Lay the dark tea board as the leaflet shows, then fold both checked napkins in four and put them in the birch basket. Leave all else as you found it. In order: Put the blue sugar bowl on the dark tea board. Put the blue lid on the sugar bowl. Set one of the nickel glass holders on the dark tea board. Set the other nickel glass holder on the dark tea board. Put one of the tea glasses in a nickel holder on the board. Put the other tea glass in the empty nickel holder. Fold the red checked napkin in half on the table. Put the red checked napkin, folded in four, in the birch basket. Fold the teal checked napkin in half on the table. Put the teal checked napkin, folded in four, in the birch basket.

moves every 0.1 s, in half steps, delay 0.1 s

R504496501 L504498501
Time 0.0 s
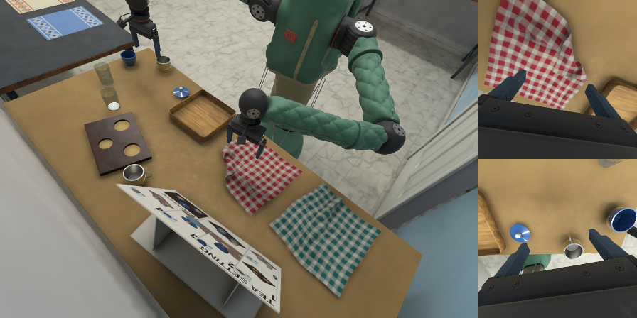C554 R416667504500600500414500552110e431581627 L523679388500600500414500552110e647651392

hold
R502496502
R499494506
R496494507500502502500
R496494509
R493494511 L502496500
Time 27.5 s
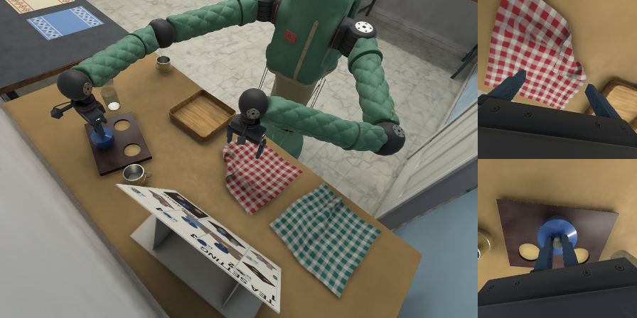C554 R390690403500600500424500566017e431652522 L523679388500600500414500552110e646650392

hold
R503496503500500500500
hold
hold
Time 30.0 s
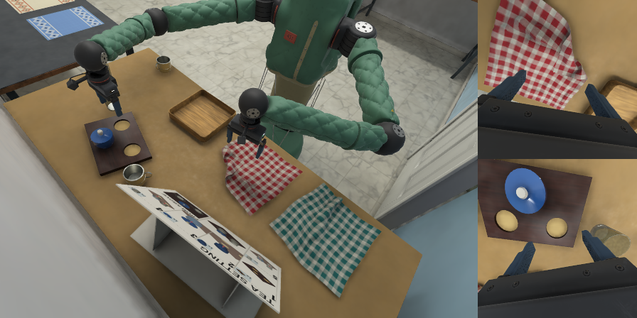C554 R397681429499600499422500562087e420654549 L523679388500600500414500552110e646651392

R531506607500496498500
R531506609500496498500e485510595
R530504611500496498500e488502600
R532506612500496498500
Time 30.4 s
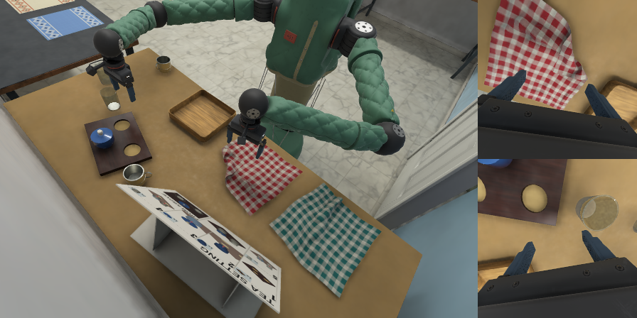C554 R403683452499600500420500560087e415657572 L523679388500600500414500552110e647651392

R533506610500496498500
R531506607
R531506609502496500500
R531506609
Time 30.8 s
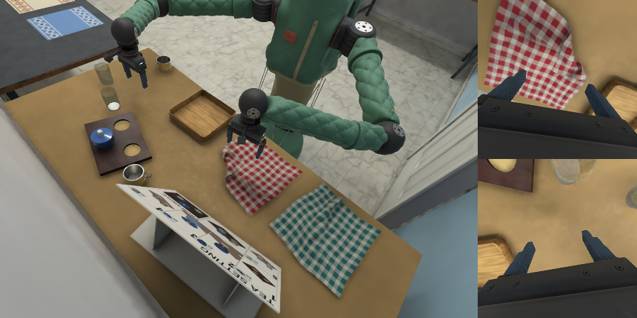C554 R409684475499600500419500558087e414656597 L523679388500600500414500552110e647651392

R530506611500496498500
R531506607500496498500e516470600
R531506609500496498500
R533506610500496498500
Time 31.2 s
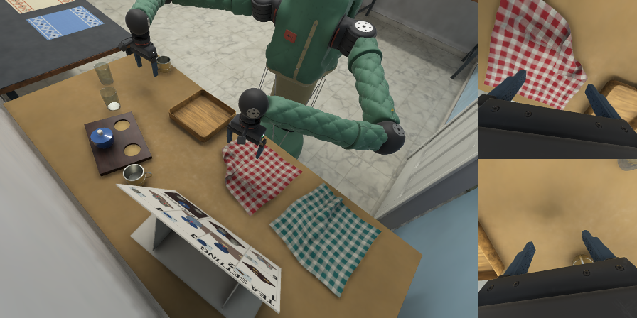C554 R416686499499600500417500555087e417650621 L523679388500600500414500552110e647651392

R531506609500496500500
R529504607500496500500
R528504605500496498500
R524502585
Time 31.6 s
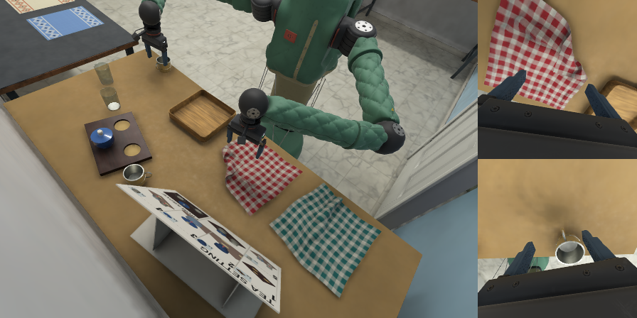C554 R422688522499600499415500553087e426639646 L523679388500600500414500552110e646651392

R518502557502498500500
R511500533
hold
hold
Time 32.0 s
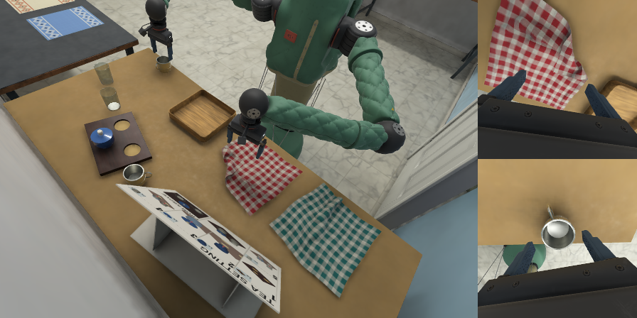C554 R425689533499600500414499552087e433630659 L523679387500600500414500552110e646651392

hold
hold
hold
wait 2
R502496500
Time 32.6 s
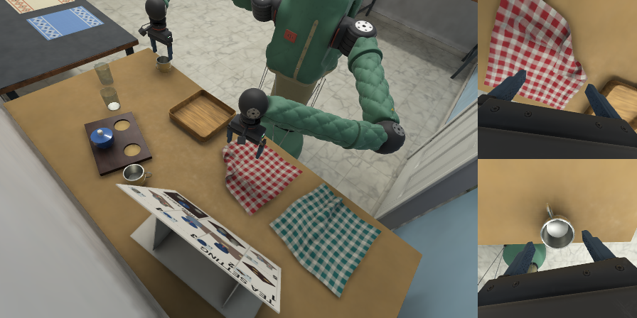C554 R424689533500600500414500552087e433630660 L523679388500600500414500552110e646651392

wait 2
R502506500
R502520500
R502538502
R502548502
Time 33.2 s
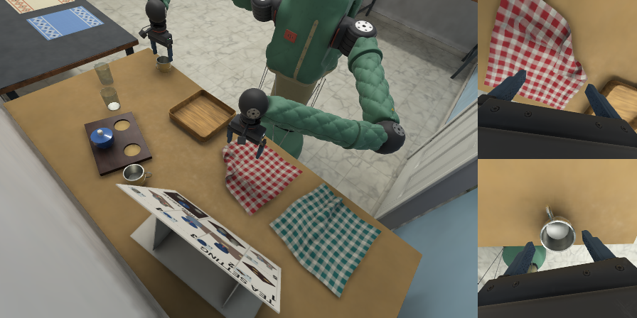C554 R424693533500600500414500552087e433630659 L523679388500600500414500552110e646651392

R502540500
R502526500
R502512500
hold
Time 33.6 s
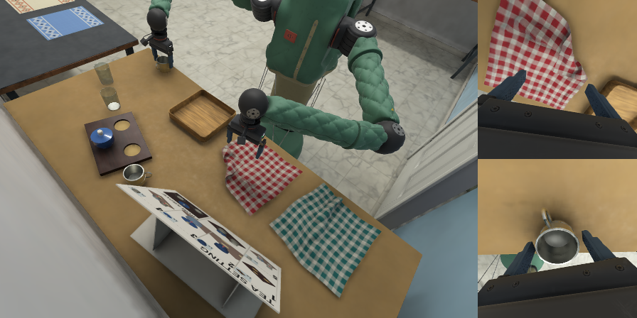C554 R424701533500600500414500552087e432631659 L523679388500600500414500552110e646651392

hold
hold
R502496502500500500470
hold
hold
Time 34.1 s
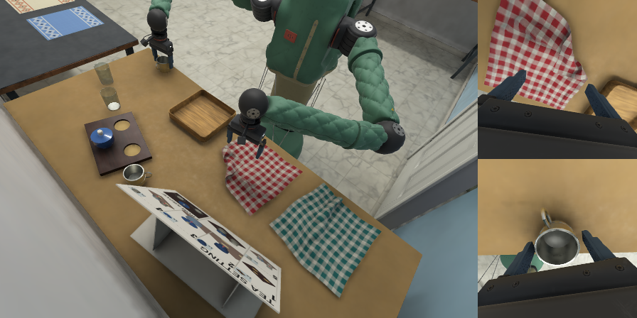C554 R424701534500600500414500552087e432631659 L523679388500600500414500552110e646651392

hold
hold
hold
R504492499500504500500
R503484497500512500500
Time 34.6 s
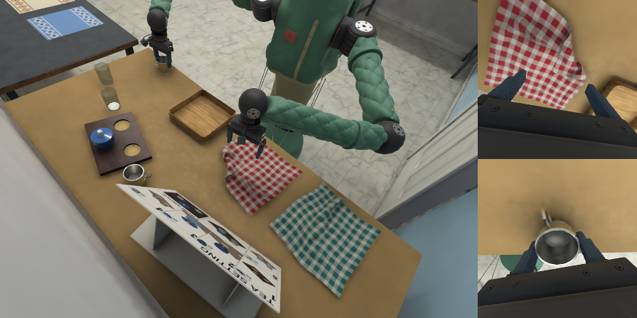C554 R424701534500600500415500552068e432631659 L523679388500600500414500552110e646651392

R500476480500526502500
R499472451499542504500
R497472421499548504500
R495478403501546504500
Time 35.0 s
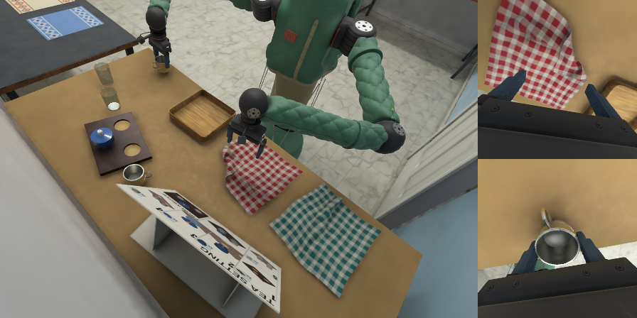C554 R424697526498600500429499570068e430634654 L523679388500600500414500552110e646651392

R498482393501540504500e450564378
R498486393499534504500e458558376
R497486395499534504500
R497490395499540504500
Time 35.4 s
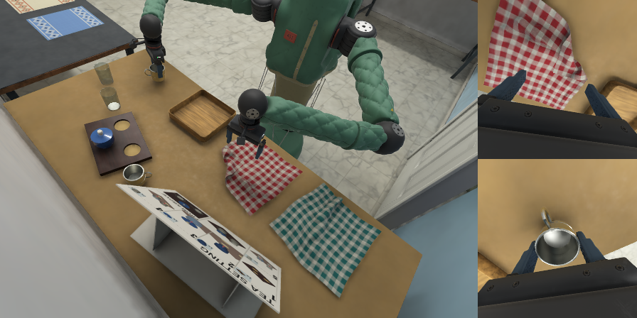C554 R422694503496600502453497588068e420647632 L523679387500600500414500552110e646651392

R496488392499544504500
R496490392499546504500
R498490391499546504500e490534371
R498490393499544504500e496524372
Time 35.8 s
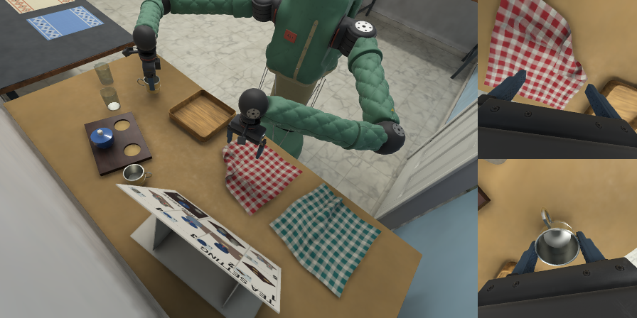C554 R421693480495600503484496599068e415657606 L523679387500600500414500552110e646651392

R498490393499546504500
R498490393499546506500
R497490395499544506500e510500375
R496490390499546504500e512482374
